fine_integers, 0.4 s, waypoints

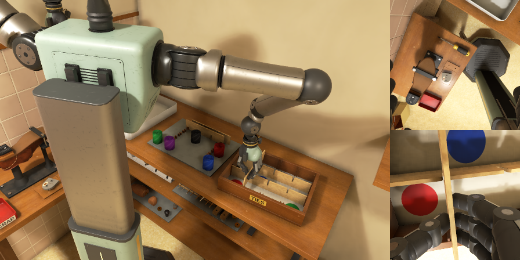R 257 -471 105, -4 -13 -99, -32 -94 13, 0, tips 0 -12 143, 23 4 146, 0 4 145, -23 4 146. L 372 372 508, 0 0 -100, 0 -100 0, 126, tips 0 76 145, 23 -74 147, 0 -74 147, -23 -74 147. Base. Camera -667 -413 951, 80 16 -58, 22 -97 4
25710,-47132,10496,29669,-4924,-289,0,0,-1209,14301,2303,399,14566,0,415,14539,-2303,414,14579,37164,37190,50767,31408,-4,-27,12610,0,7575,14486,2303,-7409,14653,0,-7409,14653,-2303,-7409,14653,0,0,0

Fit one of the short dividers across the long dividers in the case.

25529,-47092,9043,29669,-4931,-294,0,0,1437,12668,2303,-1274,13682,0,-1181,13855,-2303,-1159,13751,37215,37168,50739,31404,-3,-16,12610,0,7574,14486,2303,-7410,14652,0,-7410,14652,-2303,-7410,14652,1,10,1
